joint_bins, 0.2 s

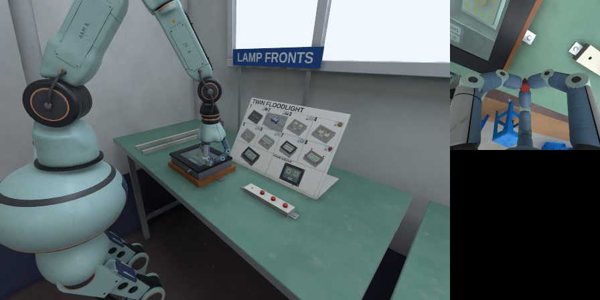R joints 24 23 125 7 25 57, 349 -162 99, 1 0 -100, 6 -100 1, 11, tips 0 -13 132, 12 6 132, -13 7 132. Torso joints 291. Base. Camera -19 -722 450, 55 73 -41, 80 -61 -1

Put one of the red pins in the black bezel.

119 121 146 127 117 136 0 128 128 128 128 128 128 128 128 128 128 128 128 128
